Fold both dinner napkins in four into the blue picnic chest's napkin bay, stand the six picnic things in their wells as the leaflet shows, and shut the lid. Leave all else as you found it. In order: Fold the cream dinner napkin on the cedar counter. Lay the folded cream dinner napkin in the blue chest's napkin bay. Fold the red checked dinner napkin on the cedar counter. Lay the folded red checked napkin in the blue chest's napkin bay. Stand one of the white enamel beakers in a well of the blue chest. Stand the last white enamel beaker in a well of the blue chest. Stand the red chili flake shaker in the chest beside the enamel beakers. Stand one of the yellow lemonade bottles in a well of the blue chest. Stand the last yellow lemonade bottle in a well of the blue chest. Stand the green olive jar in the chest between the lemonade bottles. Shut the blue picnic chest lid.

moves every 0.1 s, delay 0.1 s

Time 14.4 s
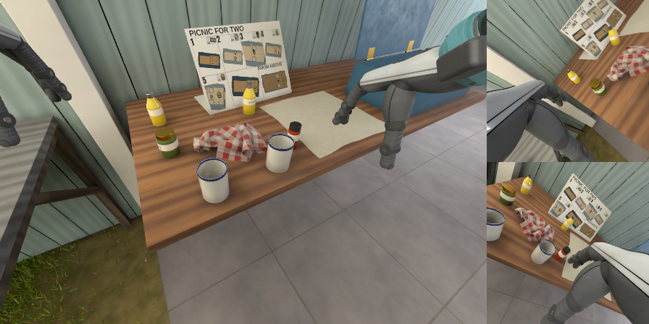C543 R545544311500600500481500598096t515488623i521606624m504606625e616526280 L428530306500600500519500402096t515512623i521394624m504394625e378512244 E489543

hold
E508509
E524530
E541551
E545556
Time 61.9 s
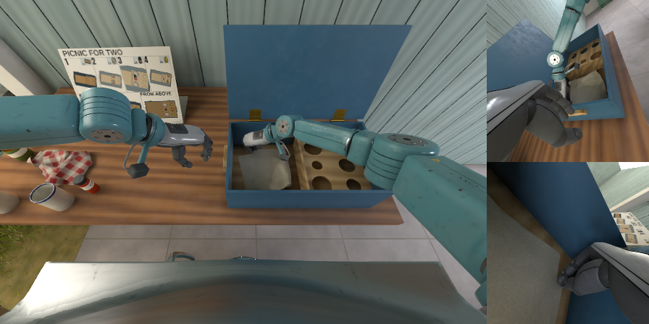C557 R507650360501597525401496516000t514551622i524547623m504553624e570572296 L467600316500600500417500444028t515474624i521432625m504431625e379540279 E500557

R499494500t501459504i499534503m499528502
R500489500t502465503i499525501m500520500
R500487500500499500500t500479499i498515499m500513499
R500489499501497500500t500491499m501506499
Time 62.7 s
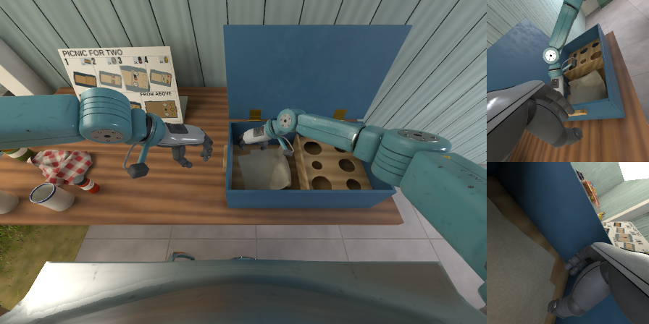C557 R506644359498596527400496506062t515508624i521585625m504585625e573570297 L467600316500600500417500444028t515474624i521432625m504431625e379540279 E500557

R499500497502490499500
R499500497503490500500
R498500497502490500500
R499500497502490499500
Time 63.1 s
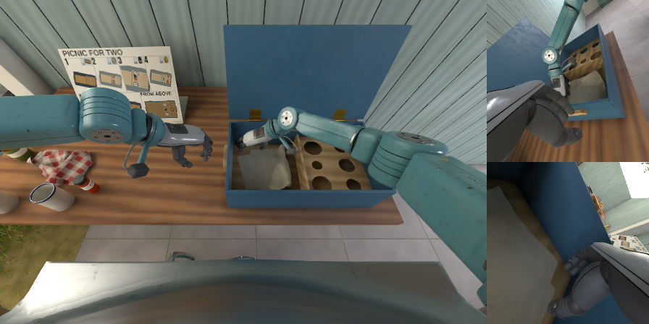C557 R506644358494595530400497491063t515508624i521585625m504585625e572571296 L467600316500600500417500444028t515474624i521432625m504431625e379540279 E500557

R498500497502490499500
R499500497502490500500
R499500497502490500500
R499499497503490499500
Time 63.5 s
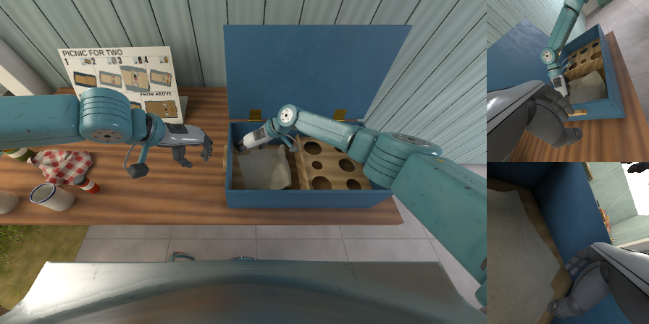C557 R505644357491594531403498477063t515508624i521585625m504585625e570572296 L467600316500600500417500444028t515474624i521432625m504431625e379540279 E500557

R499499498503491499500
R499500499501493500500
R500500499501495500500
R500500499
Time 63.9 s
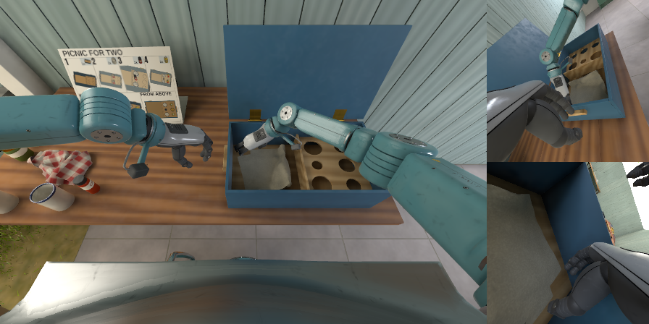C557 R504644356487594533406499465063t515508624i521585625m504585625e569572297 L467600316500600500417500444028t515474624i521432625m504431625e379540279 E500557

hold
hold
R500504501499500501500
R500508502498500502500
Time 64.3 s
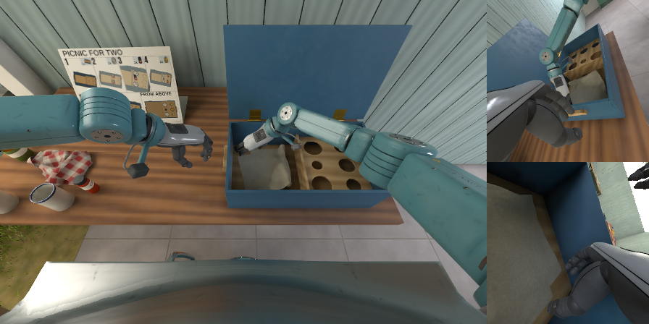C557 R505644356487593533407500464063t515508624i521585625m504585625e569572297 L467600316500600500417500444028t515474624i521432625m504431625e379540280 E500557

R499512502498500503500
R499514502499501503500
R500513500
R500508500
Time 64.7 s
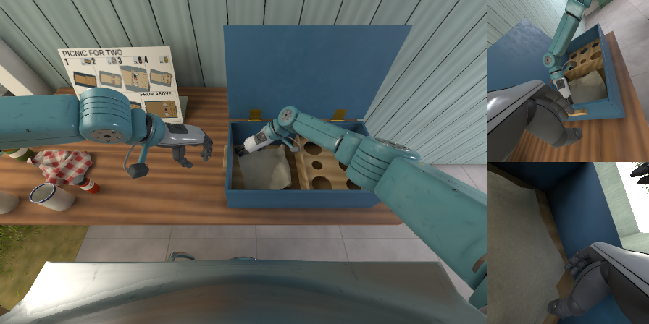C557 R504649357483594531407495465063t515508624i521585625m504585625e563575296 L467600316500600500417500444028t515474624i521432625m504431625e379540279 E500557

hold
hold
hold
Rt500502500
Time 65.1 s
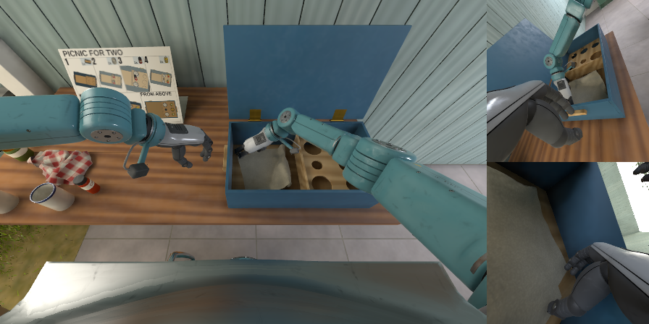C557 R504650357484593532407496465063t515507624i521585625m504585625e561575296 L467600316500600500417500444028t515474624i521432625m504431625e379540280 E500557

Rt500505500i500497500m500497500
R500503500499499501500t500510500i500491500m500492500
R499503499t500513500i500488500m500488500
R497502498i500488500m500488500
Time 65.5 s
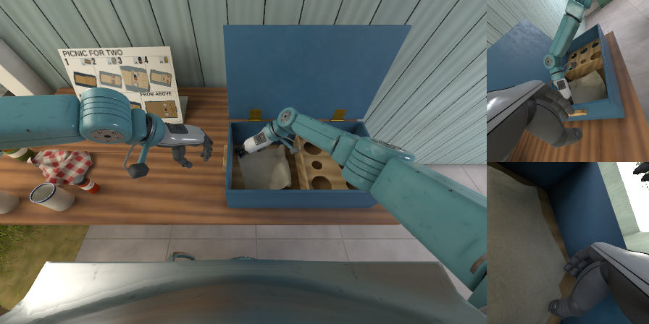C557 R504650357484594531407496464056t514510624i521580625m504581625e561575296 L467600316500600500417500444028t515474624i521432625m504431625e379540280 E500557

R497502498499500501500t502511500i500488500m500488500
R498502498t502510500i500488500m500488500
R499503498499500501500t502510500i500492500m500495500
R499503498t501511500i500494500m500494500
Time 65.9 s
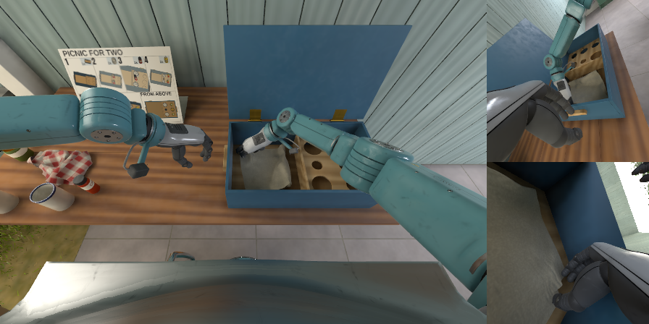C557 R503650356483594531407494464030t514522624i521567626m504566626e560575296 L467600316500600500417500444028t515474624i521432625m504431625e379540280 E500557

R499503498499500501500t502504499i500495499m500497499
R498503498t503516495i500486496m500491497
R498503498499500501500t504527490i499479492m500488496
Rt504528489i499479492m500489496
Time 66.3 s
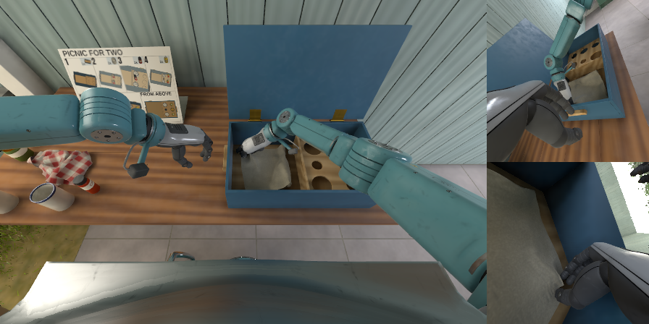C557 R502650356481594530407493464010t515533622i521557624m504559624e559576296 L467600316500600500417500444028t515474624i521432625m504431625e379540280 E500557

R499501499499500501500t502516494i500489496m500493498
R498500499499500502500t502504499i500495499m500498500
R498500499499500502500t501496503i500499501m500501502
R498501499499500502500t501493503i500501501m500502502
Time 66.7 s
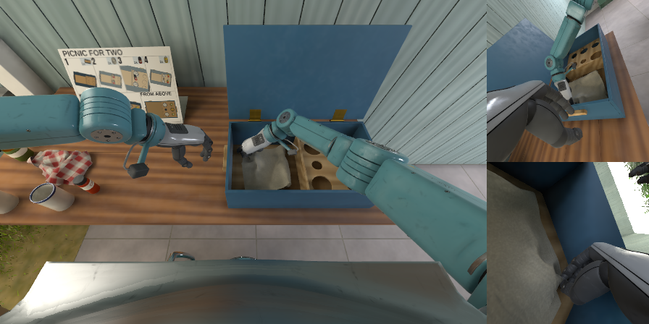C557 R501650355479594529407490465000t515544619i521551623m504552622e558576295 L467600316500600500417500444028t515474624i521432625m504431625e379540280 E500557

R498501499499500502500t501494503i500500501m500501502
R498501499499500501500
R499500499t501497501
R500497500t501495502i501503502m500500501
